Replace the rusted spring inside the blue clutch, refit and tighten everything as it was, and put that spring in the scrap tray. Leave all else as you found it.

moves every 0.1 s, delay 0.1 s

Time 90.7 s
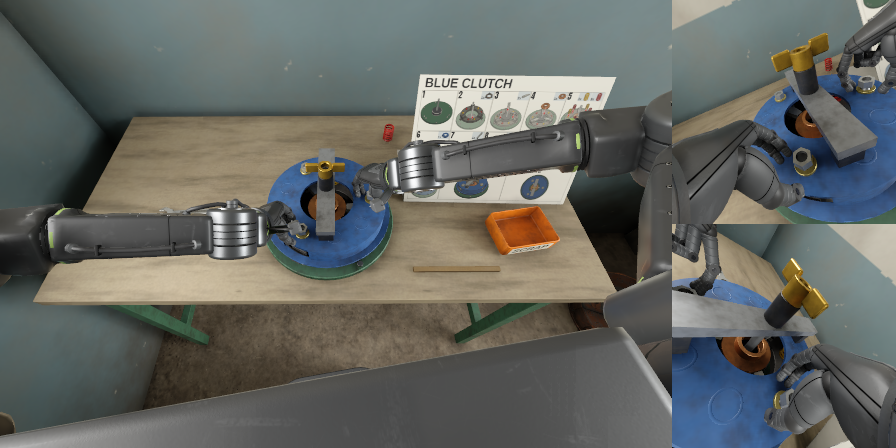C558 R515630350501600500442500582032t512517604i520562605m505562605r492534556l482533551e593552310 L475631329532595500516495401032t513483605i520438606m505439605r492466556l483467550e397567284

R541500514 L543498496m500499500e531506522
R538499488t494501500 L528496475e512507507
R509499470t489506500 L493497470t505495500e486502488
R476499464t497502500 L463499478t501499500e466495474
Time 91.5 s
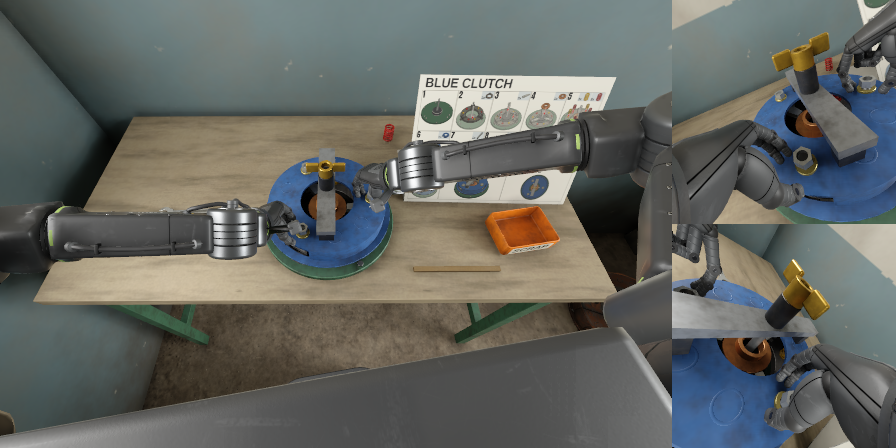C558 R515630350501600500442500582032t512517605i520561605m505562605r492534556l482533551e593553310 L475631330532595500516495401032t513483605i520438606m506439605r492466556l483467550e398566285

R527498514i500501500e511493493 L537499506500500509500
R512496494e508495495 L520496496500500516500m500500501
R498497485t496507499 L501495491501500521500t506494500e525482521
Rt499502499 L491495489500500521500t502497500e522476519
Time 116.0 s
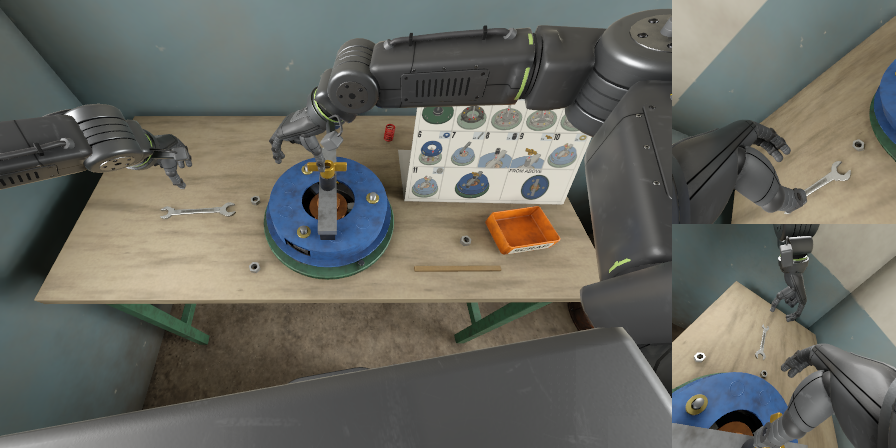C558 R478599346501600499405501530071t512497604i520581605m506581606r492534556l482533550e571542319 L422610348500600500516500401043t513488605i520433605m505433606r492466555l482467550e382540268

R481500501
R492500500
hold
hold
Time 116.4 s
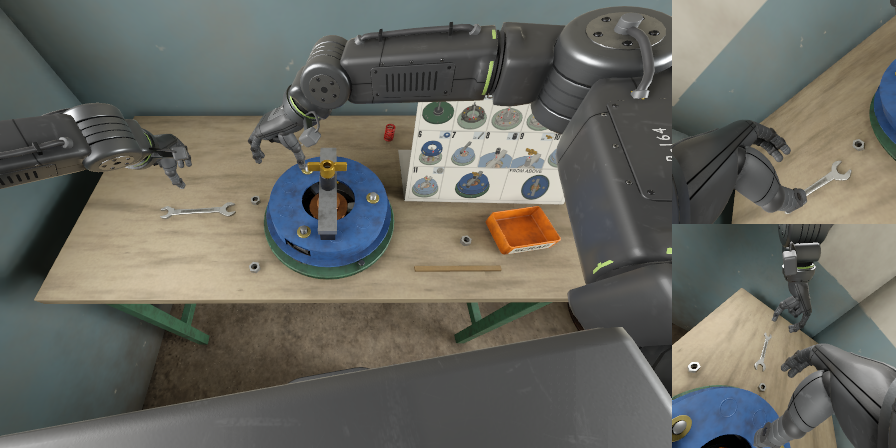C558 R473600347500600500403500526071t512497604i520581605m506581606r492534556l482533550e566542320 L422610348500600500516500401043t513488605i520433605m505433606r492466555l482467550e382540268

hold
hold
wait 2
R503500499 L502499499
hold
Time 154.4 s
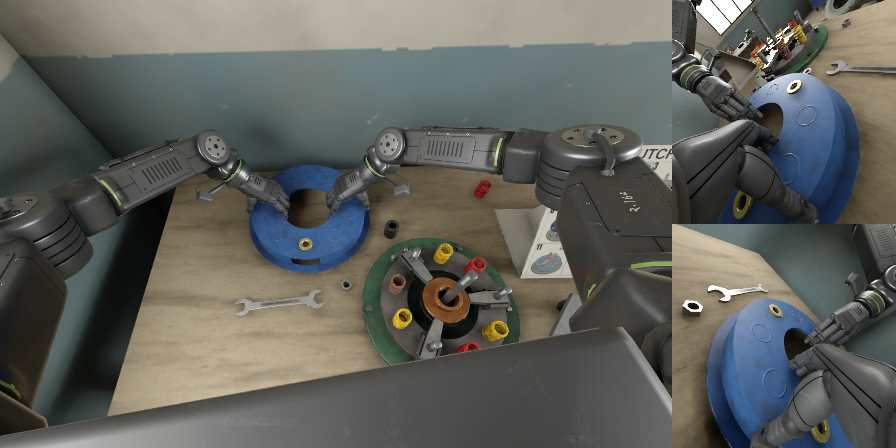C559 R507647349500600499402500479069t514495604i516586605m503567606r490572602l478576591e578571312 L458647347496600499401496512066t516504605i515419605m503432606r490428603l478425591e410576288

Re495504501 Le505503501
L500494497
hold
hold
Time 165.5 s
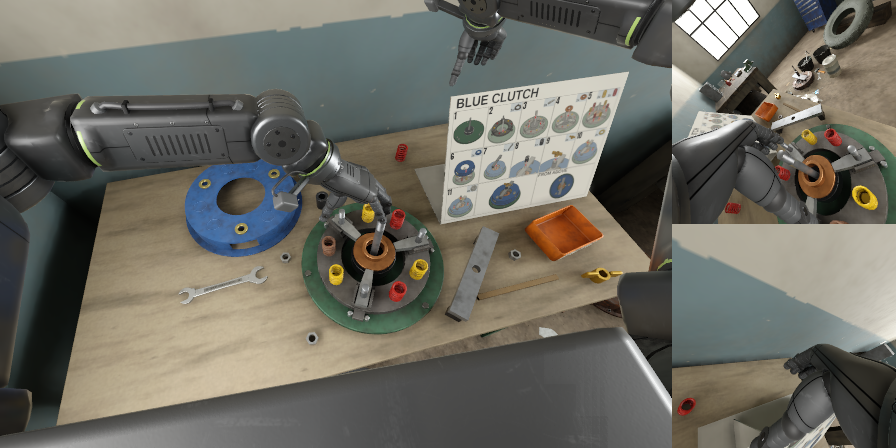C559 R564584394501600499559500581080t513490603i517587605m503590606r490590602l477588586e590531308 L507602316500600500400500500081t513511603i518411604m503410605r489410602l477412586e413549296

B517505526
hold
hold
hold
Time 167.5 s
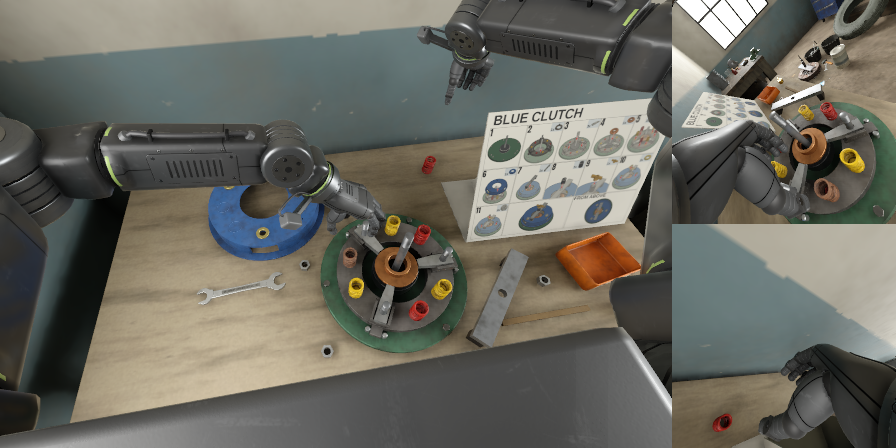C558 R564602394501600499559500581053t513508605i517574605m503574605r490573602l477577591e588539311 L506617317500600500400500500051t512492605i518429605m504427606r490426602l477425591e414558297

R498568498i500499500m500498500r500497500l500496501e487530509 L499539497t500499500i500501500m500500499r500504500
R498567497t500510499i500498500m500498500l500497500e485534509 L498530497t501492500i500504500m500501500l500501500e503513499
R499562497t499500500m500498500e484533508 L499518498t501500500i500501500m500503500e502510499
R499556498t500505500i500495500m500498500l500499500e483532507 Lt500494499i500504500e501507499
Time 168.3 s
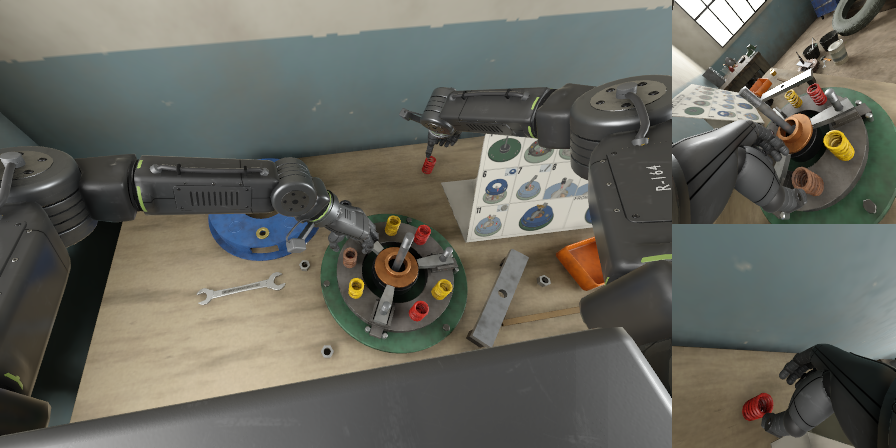C559 R563638394500600499559500581046t512511604i517569605m504570605r490570602l477572592e580557315 L506630316500600500400500500046t513489605i518431605m504431605r490430602l477429592e416564297

L499500498
hold
hold
hold
R501507498t500505500i500495500m500495500r500495500l500495500 L500508499t500495500i500505500m500505500r500505500l500506500
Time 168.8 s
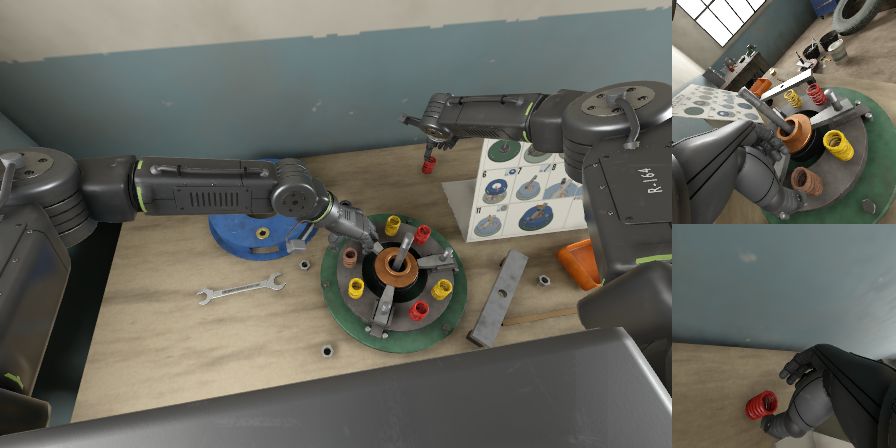C558 R563639394500600500559500581047t512510604i517569605m504570605r490570602l477572592e580558315 L506630316500600500400500500046t513490605i518431605m504431605r490430602l477429592e415564297

R503516498 L500516500
R503523498t500505500i500495500m500495500r500495500l500495500 L500524500i500505500m500505500r500505500l500506500
R501524499t500504500i500495500m500495500r500495500l500495500 L500524500t500496500i500505500m500505500r500505500l500506500
R500519499t500504500i500495500m500495500r500495500l500495500 L499519499t500496500i500506500m500505500r500505500l500506500
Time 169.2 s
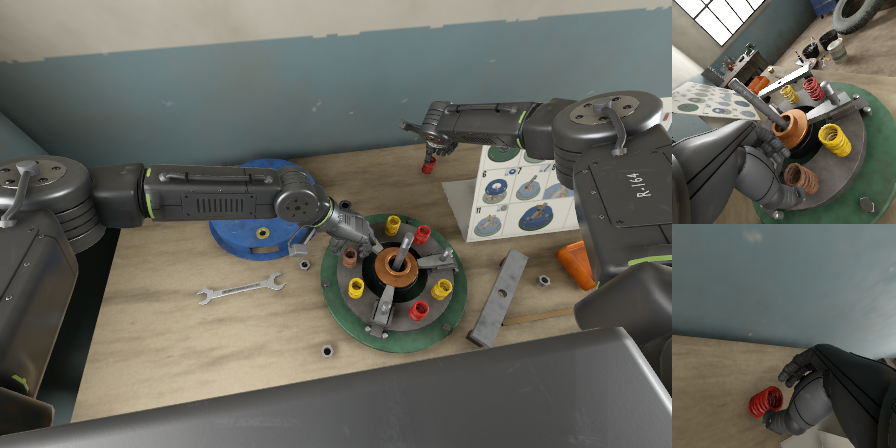C558 R564646394500600499559500581035t513515604i517563605m504563605r490564602l477565592e578562315 L506637317500600500400500500035t513485605i518437605m504437605r490436602l477436592e417568296

R499512499t500504500i500495500m500495500r500495500l500495500 L499512498t500496500i500506500m500505500r500505500l500505500
Rt500504500i500495500m500495500r500495500l500495500 L499506498t500495500i500506500m500505500r500505500l500505500
Rt500504500i500495500m500495500r500495500l500495500 Lt500495500i500506500m500505500r500505500l500505500
Rt500504500i501500500m500495500r500495500l500495500 Lt500500499i500501500m500505500r500505500l500505500
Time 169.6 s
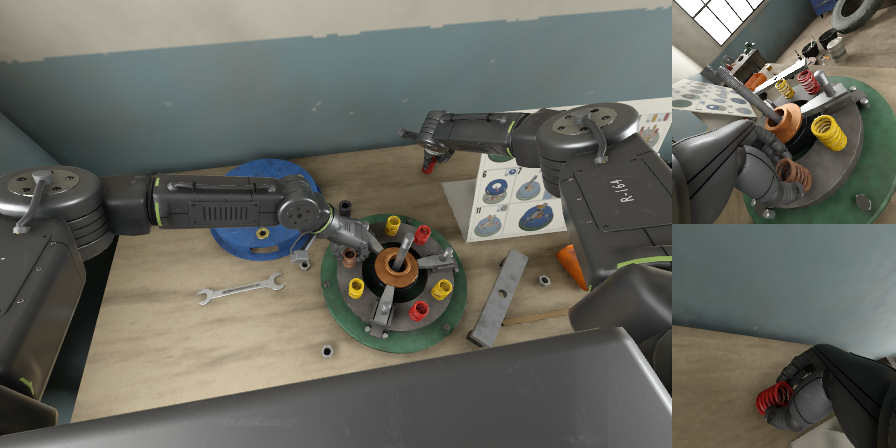C558 R564649394500600500559500581026t513519605i517557606m504557605r490557602l477558592e577565316 L506640317500600500400500500025t513481605i518443606m504443606r490443602l477443592e417570296

Rt500499500m500498500r500495500l500495500 Lt500494499i500503499m500501500r500506500l500504500
Rt500506498i500496499m500500499r500496500 Lt501488497i500506498m500502499
Rt501512497i500493499m500499499 L499499499t501483496i500509498m500503498
R499496498t501508498i500496499 L499494499
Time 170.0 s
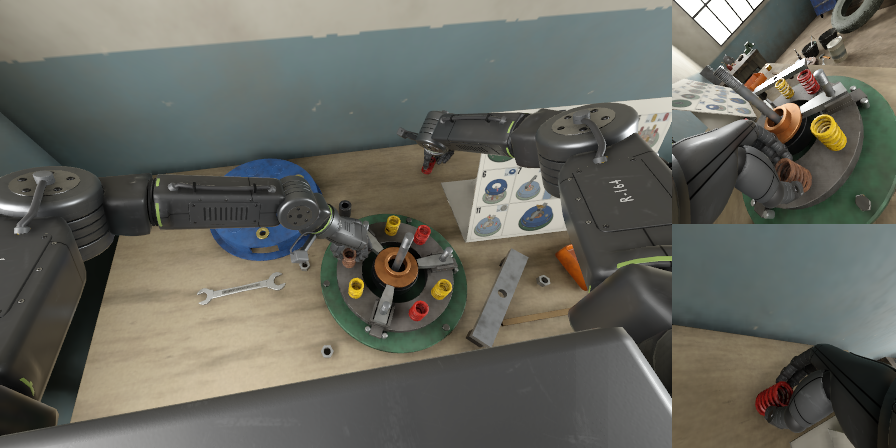C558 R564649394500600500559500581024t513520604i518557605m504557605r490552602l477554592e576565316 L506640317500600500400500500023t513479604i518444606m503443606r490449602l477447592e417571296

R500493498t501508499i500495499 L499489499t500489497i499507498r500501500l500501500
R500488498t501509498i499494498m500497499 L499481499t500491498m500505498
R499483497500499500500i499493498 L498475497
R493478491500494500500t501510498i499492498m500496499r500499500l500499500 L489472490t501489497e484481498
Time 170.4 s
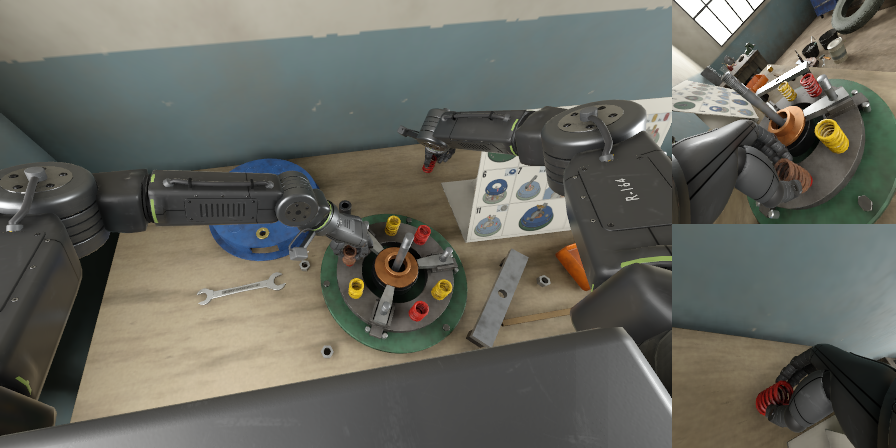C559 R564646393500600500559500581024t513521604i518557605m503557605r490552602l477554592e578563315 L506635316500600500400500500023t513479604i517444605m503443605r490450602l477448592e416568296

R488475484500488500500t501511497e520477495 L478476481500499500500t501487497i500508498e474481492
R483478477500482500500t501513497i500491498m500496499e523477492 L466493472500498500500t501486497m500505499e465490484
R481482473500478500500t501515497m500496499e523480491 L458512465t502485496e461502476
R479486471500476500500i500490498 L454527462500498500500i500509497m501506498e460511470
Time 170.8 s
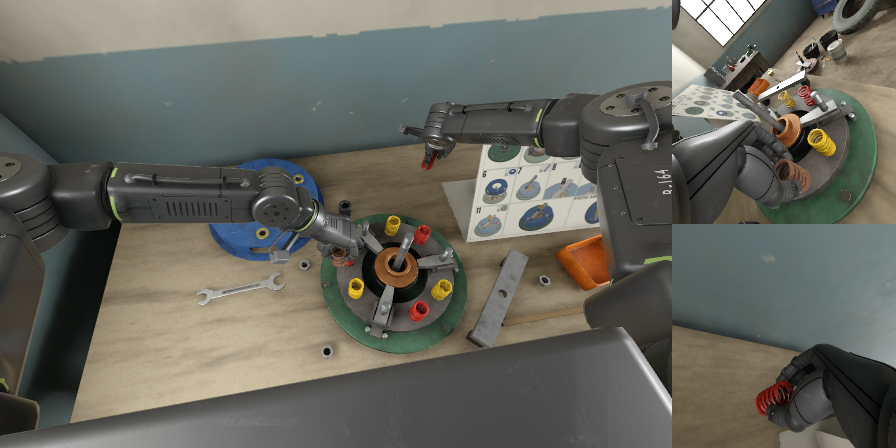C558 R560639388501600500544500590023t513521604i518557605m503557605r490551602l477553592e586555313 L497631309500600501400500499022t513478604i518444605m503443606r490450602l477448592e406564292

R478488471500476500500m501495498 L454532462499498500500e462514467
R478489471499476500500t501513496e521494487 L461532468e469514470
R479489471499476500500e521498486 L469531474500499500500e479513476
R480489471499476500500 L482526484500499500500
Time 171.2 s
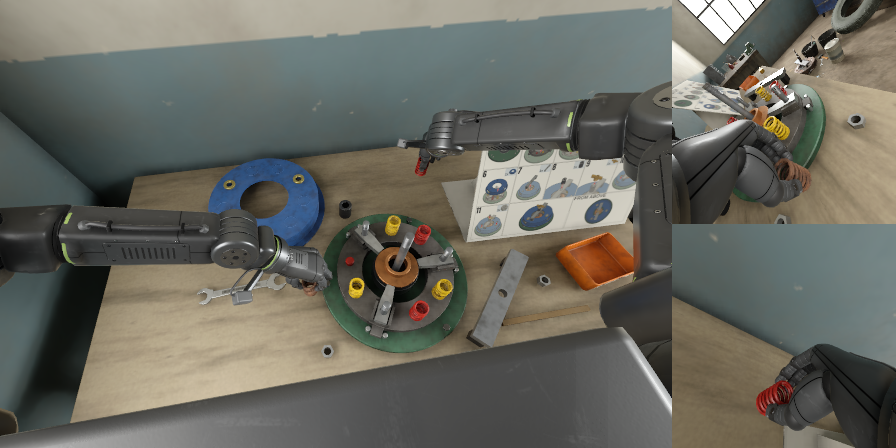C558 R553635378501600500517500599022t513521604i519557606m504557605r490551602l477553592e594552309 L483642298500600500400500497022t513478604i518445605m504443605r490450602l477448592e395568281

R480488471500476501500 L492521491
R479488471500476501500 L498514497
R479489472500477501500 L500510499500500501500
R479489472500477500500
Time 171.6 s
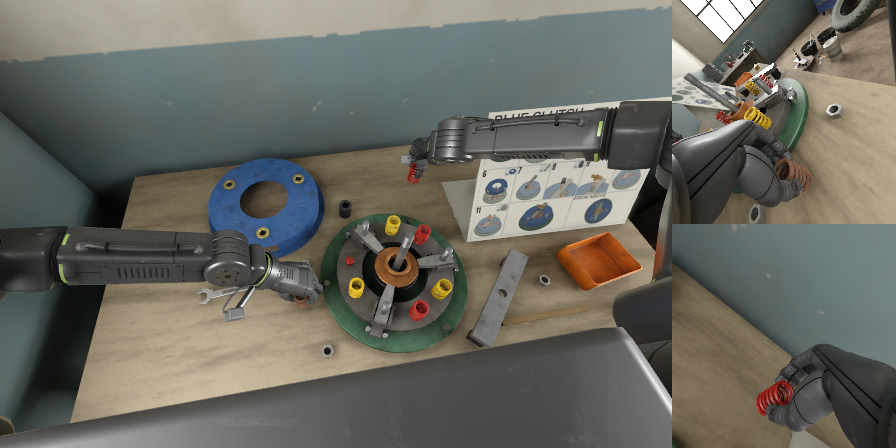C558 R546631369501600501489500599022t513521604i519556606m504557605r490551602l477553592e600550304 L481648297500600500400500496022t513478604i518445605m504443605r490450602l477448592e394571280

R479489471500476500500
R479488471499476500500
R479489471499476500500e508496493
R479488472499477500500
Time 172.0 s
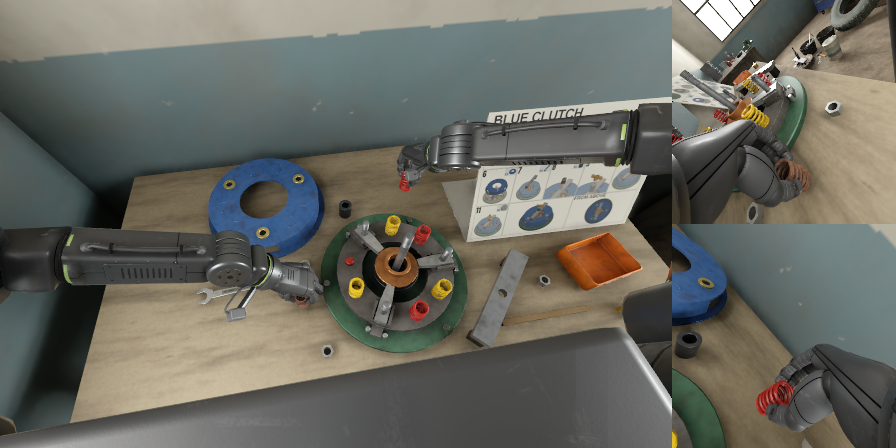C558 R539628360501600500462500593022t513521604i519556606m504557605r490551602l477553592e603548301 L481649297500600500400500496022t513478604i518445605m504443605r490450602l477448592e394572280

R480489472500477501500
R479488472500476501500
R479489471500476501500e504496496
R479489471500476500500e502495498
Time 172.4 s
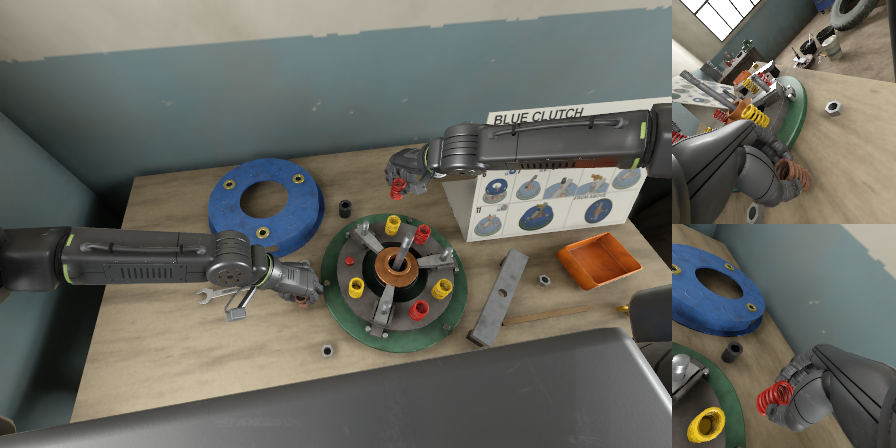C558 R532624350500600501438500579022t513521604i519556606m504557605r490551602l477553592e605546299 L481649297500600500400500496022t513478604i518445605m504443605r490450602l477448592e394572280

R479489472500477500500e501497499
R479488472500476500500e500497500
R479488471499476500500
R479488471499476500500
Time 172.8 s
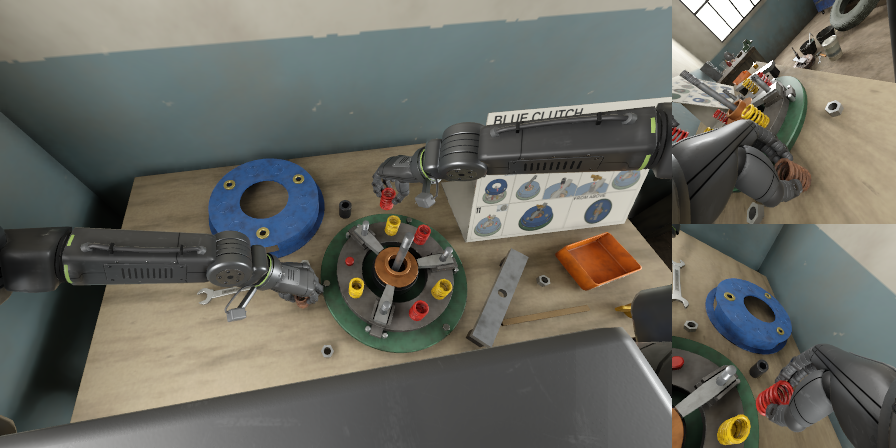C558 R525621341500600501419500558022t513521604i519556606m504557605r490551602l477553592e605545299 L481649297500600500400500496022t513478604i518445605m504443605r490450602l477448592e394572280

R479489471500477500500e494496505
R479493472500477500500e494500506
R479496471500477500500
R479501472499476500500
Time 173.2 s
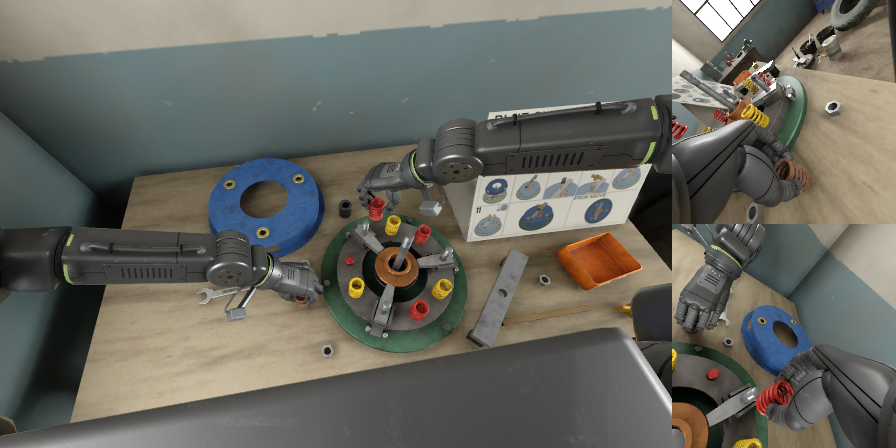C558 R518618332500600501406500534022t513521604i519556606m504557605r490551602l477553592e604544301 L481649297500600500400500496022t513478604i518445605m504443605r490450602l477448592e394572280

R479506471499476500500
R479514471500476500500
R479521471500477500500
R480526474500479501500
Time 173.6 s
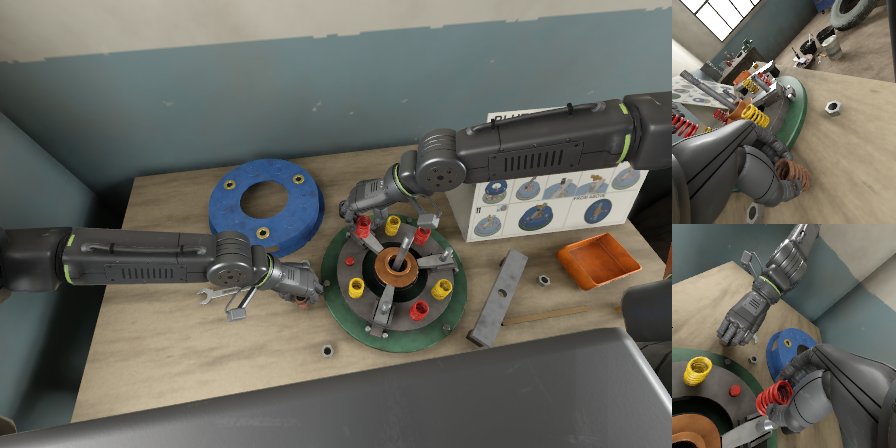C558 R511622322500600501400500507022t513521604i519556606m504557605r490551602l477553592e598546305 L481649297500600500400500496022t513478604i518445605m504443605r490450602l477448592e394572280

R483528477500482500500
R489526485500488500500
R495521491
R499512496
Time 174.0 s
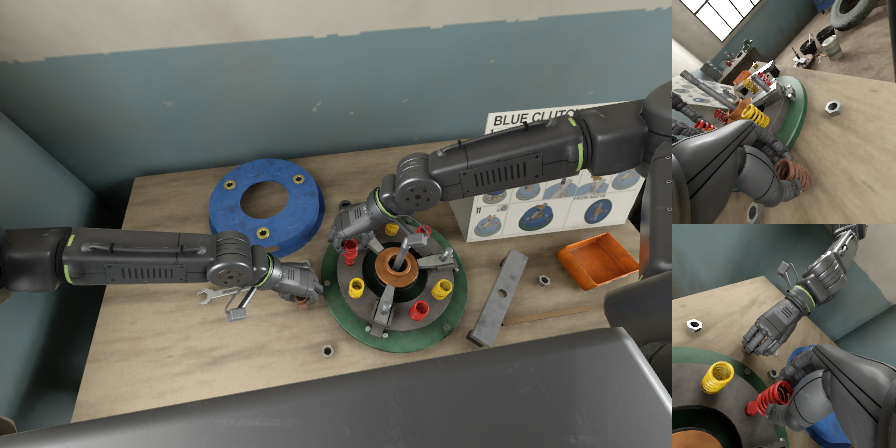C558 R506631317500600501401500490022t513521604i519556606m504557605r490551602l477553592e593551310 L481649297500600500400500496022t513478604i518445605m504443605r490450602l477448592e394572280

hold
R500501499
hold
hold
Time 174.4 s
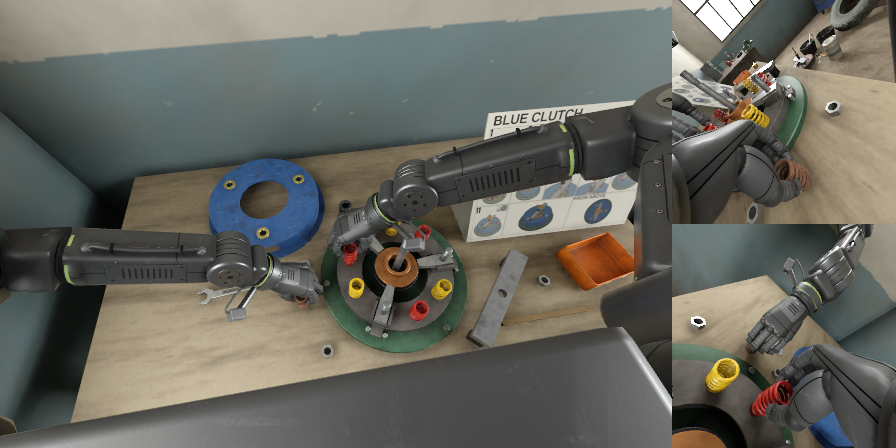C558 R506633317500600501401500490022t513521604i519556606m504557605r490551602l477553592e592552310 L481649297500600500400500496022t513478604i518445605m504443605r490450602l477448592e394572280

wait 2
Ri498490497 Lt503486497i499509498m500507498
hold
L501499498
hold
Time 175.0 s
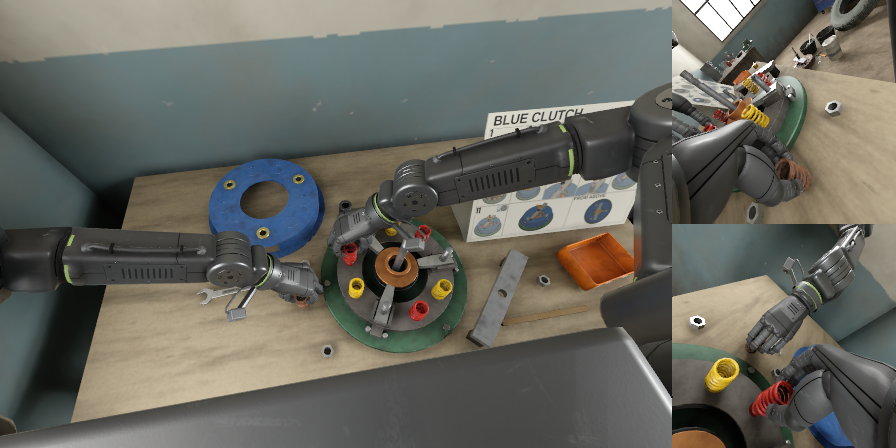C558 R506633317500600501401500490023t513521604i518556606m504556605r490551602l477553592e592552310 L481649297500600500400500496022t515479605i518445605m504444605r490450602l477448592e394572280

Lt500485496
hold
L500500499
hold
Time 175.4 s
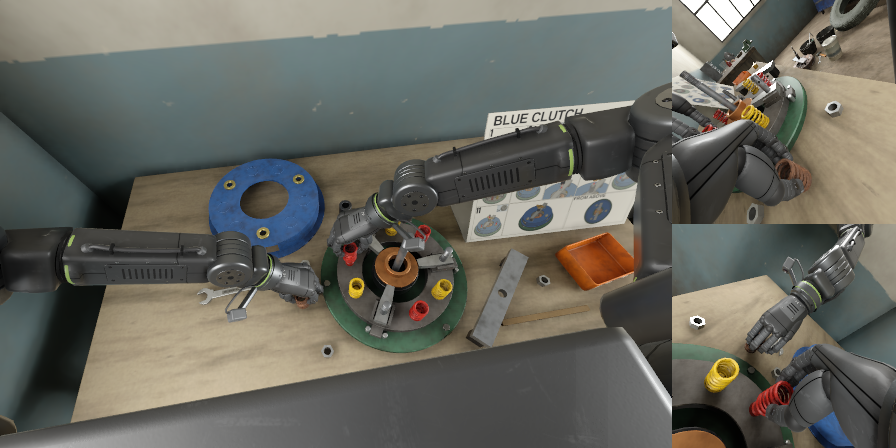C558 R506633317500600501401500490023t513521604i518556606m504556605r490551602l477553592e592552310 L481649297500600500400500496022t514479605i518445606m504444605r490450602l477448592e394572280

R500502499499499500500 Lt500492498i499504499m500503499
R501506500498499501500 L500499499t501500500i500501500m500501500
R502511500497500501500e495507502 L500496499t500501500i500499500m500499500r500499500l500499500
R501515500 L500491499t500501500i500498500m500498500r500498500l500498500
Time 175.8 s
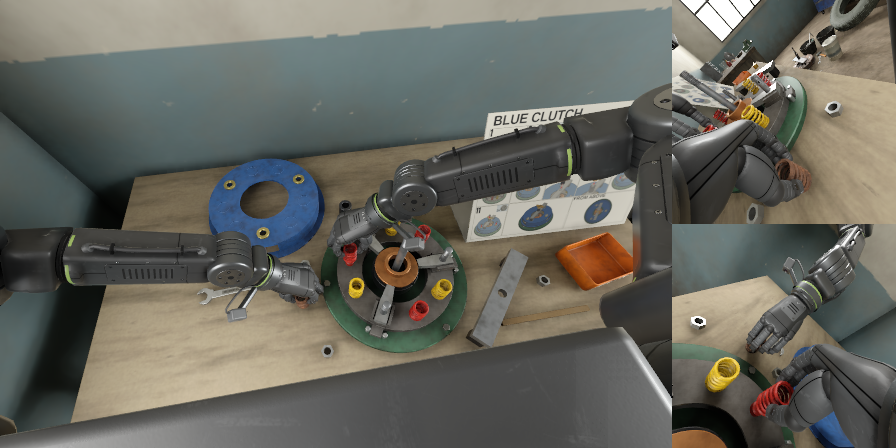C558 R506634317500600499401500489023t513521604i518556606m504556605r490551602l477553592e592553310 L481649297500600500400500496024t514480605i518444606m503443606r490450602l477448592e394572280

R501515499 L500483499t500501500i500498500m500497500r500497500l500497500
R500513499 L500475499t500502500i500497500m500497500r500496500l500496500
R500509499 L500466499t499507500i500492500m500493500r500489500l499487500
L500459498t499510500i500489500m500490500r500485500l499485500
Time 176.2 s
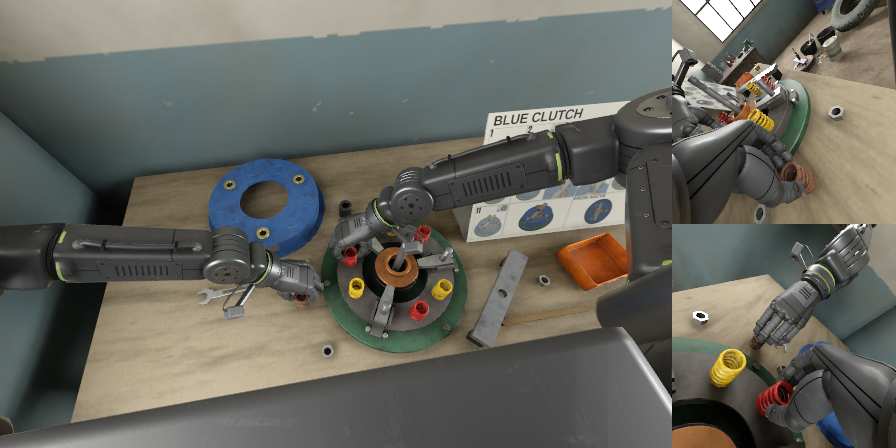C558 R507639317499600497401499490023t513521604i518556606m504556605r490551602l477553592e591555310 L481643297500600500400500496029t514482605i518441606m503440606r490446602l477444592e393568280

L500463498t499508500l500488500
L501476499t499504500r500493500l501494500
L500490499r500497500
hold
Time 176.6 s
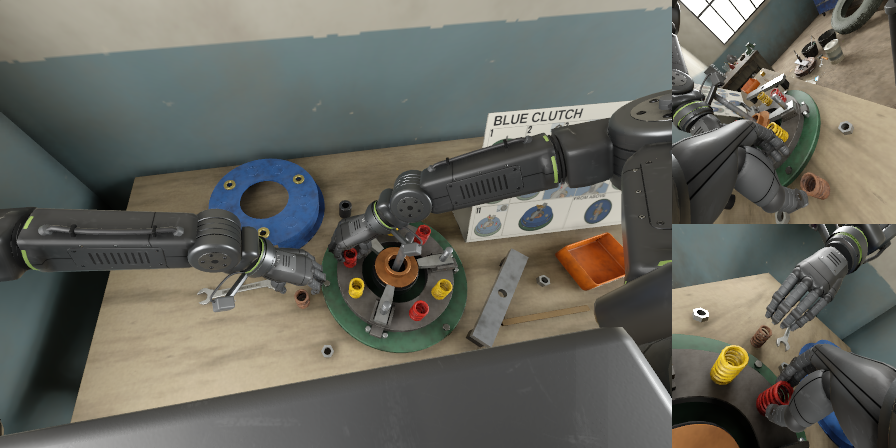C558 R507640317499600498401499490023t513521604i518556606m504556605r490551602l477553592e591556311 L481632297500600500400500496047t513491605i518431606m503431606r490432602l477429592e391563280

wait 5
R501500498
hold
hold
R500499499
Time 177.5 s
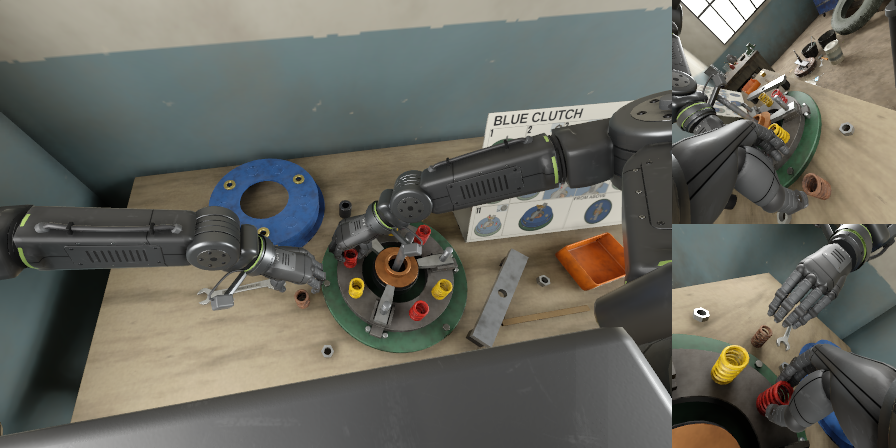C558 R507640317499600498401499490023t513521604i518556606m504556605r490551602l477553592e591556310 L481632297500600500400500496048t513491605i518431606m503430606r490431602l477429592e391563279

hold
hold
Rt500510498i500492498m500497499 Lt500503500i500496500m500497500r500496500l500497500
R500498499t500503500i500497500m500499500 Lt500509500i500491500m500491500r500491500l500492498
R500494499t500499500i500501500m500501500r500501500l500501500 Lt500514500i500487500m500486500r500486500l500489496
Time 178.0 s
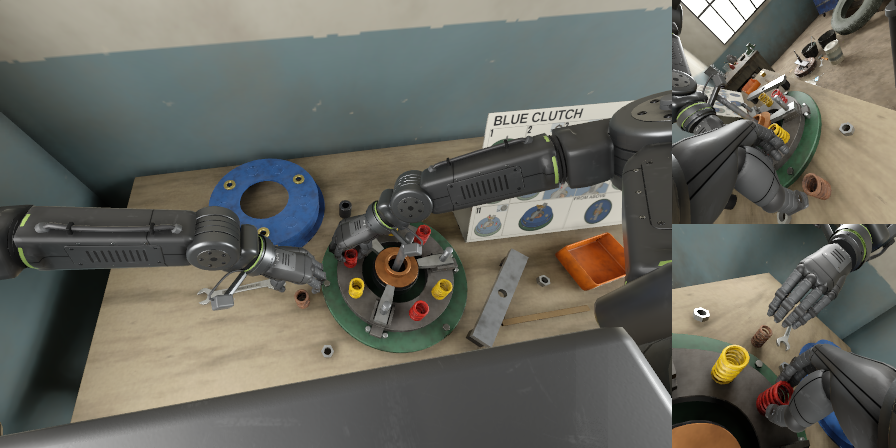C558 R507640317499600498401499490024t513520604i518556606m503557605r490551602l477553592e591556310 L481632297500600500400500496055t513494605i518427606m503427606r490427602l477425591e391563279

R500489499t500499500i499502500r500502500l500502500 Lt500516498i500488499m500484499r500485500l500490496
R500482498t500499500i500502500m500502500r500503500l500503500 Lt500511498i500492499l499492496
R500477500t500498500i500502500m500503500r500503500l500503500 L499499501i500493498r500494499l499494497
R499473508500498500500t500495500i500506500m500506500r500507500l500507500 L494500511500501500500m500498500
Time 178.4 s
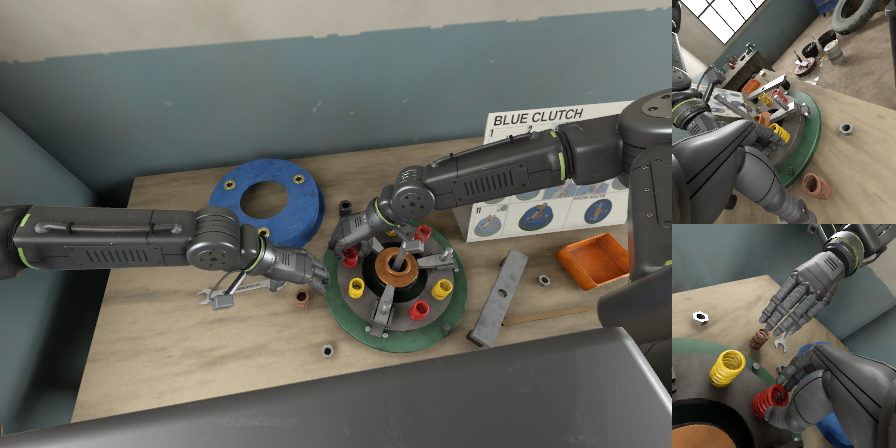C558 R507635317499600498401499490028t512518605i518559606m503559605r490554602l477556592e592553310 L481632297500600500400500496081t513510603i518413605m503411605r489412602l477415587e391563279

R498473519500497500500t500490500i500511500m500511500r500511500l500514500 L488500524500502500500r500498500
R497475534501496500500t500489500i500512500m500512500r500516500l499517500 L480501539500503500500
R496481545501495500500i500508499r500514500e489500507 L474501550500504500500
R495494550501494500500 L471501557500505500500
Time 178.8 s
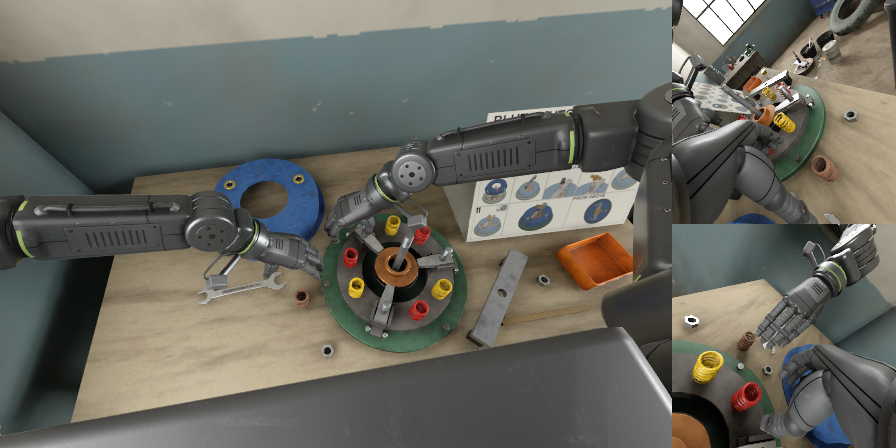C558 R506627327500600498401499485051t512507605i518571606m503572605r490570602l477573592e592552310 L475632308500600500400500499081t513511603i518411604m503410605r489410602l476412585e391561280

R495506550501493500500 L469501560500505500500
R496514546501494500500 L469501561501505500500e512508510
R497516540501495500500 L469501560501505500500e516509513
R498515531501497500500 L471500556501505500500e519508515
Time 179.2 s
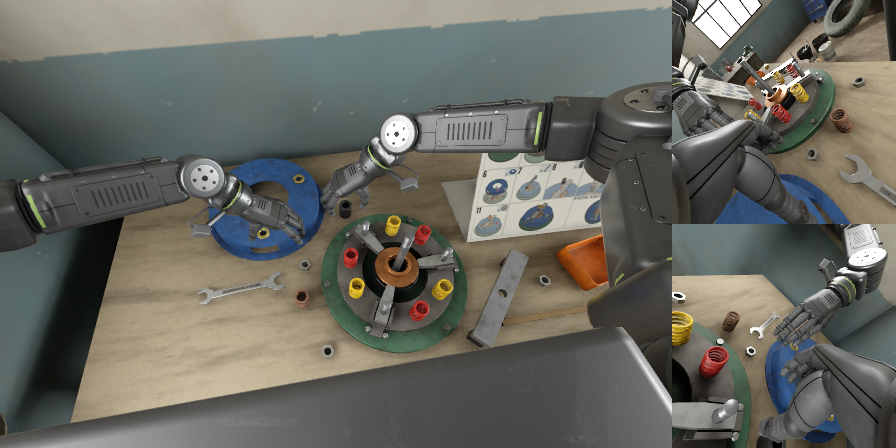C558 R505630343500600498402499478054t512506605i518572605m503573605r490573602l476574592e584557314 L465633329500600499400500505081t513511603i518411604m503410605r489410602l476412585e394563282

R498512523502497500500 L474500550501504500500e523508519
R499507513 L479500541501503500500
L484500531501503500500
L491500518
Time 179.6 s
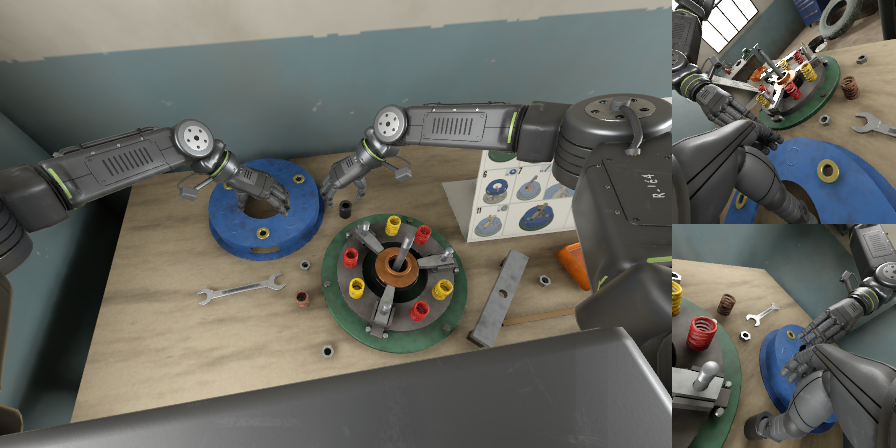C559 R504633349500600499403500475054t512506605i518573605m503573605r490573602l476574592e580561315 L457633344501600500400501510081t513511603i518411604m503410605r489410602l476412585e401566287

L496500507
R500499499
hold
hold
B503502503
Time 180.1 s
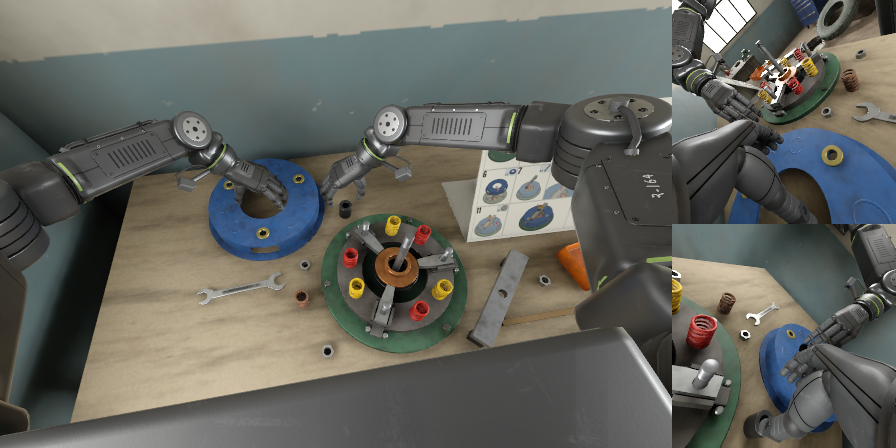C558 R504633350500600500403500475054t512506605i518573605m503573605r490573602l476574592e580561315 L456633346501600500401501511081t513511603i518411604m503410605r489410602l476412585e402566288

B513508512
B525516523
B533522531
B533522532
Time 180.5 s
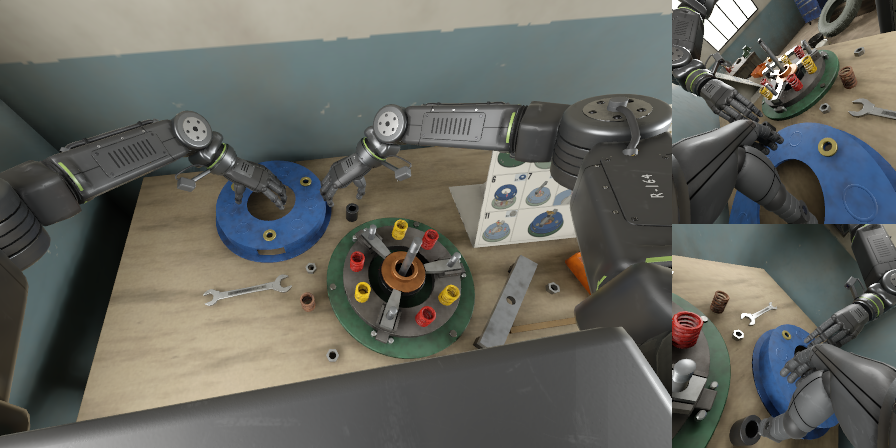C558 R503633351499600500403499475054t512506605i518573605m503573605r490573602l476574592e574561320 L455633347500600500401500511081t513511603i518411604m503410605r489410602l476412585e398567291

B527517525
B514509513
L506494493501500501500
hold
